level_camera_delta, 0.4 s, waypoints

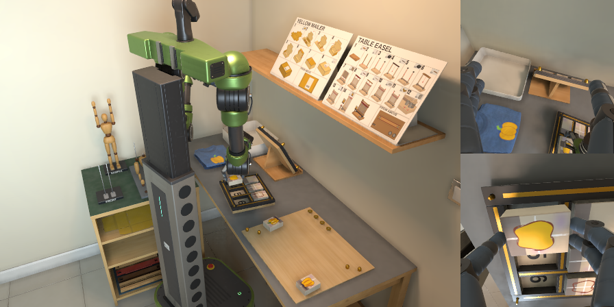R -19 1186 1786, 2 100 2, 95 -2 31, 76, tips 0 -47 145, 12 46 146, -12 46 147. L -54 752 2037, 74 55 38, 52 -11 -85, 126, tips 0 75 145, 12 -74 147, -12 -74 147. Base. Camera 1268, -2 50 87, 100 3 0

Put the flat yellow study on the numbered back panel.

R496508500498503502497t500502500i500499500m500499500 L500500500500500500500 B500500500
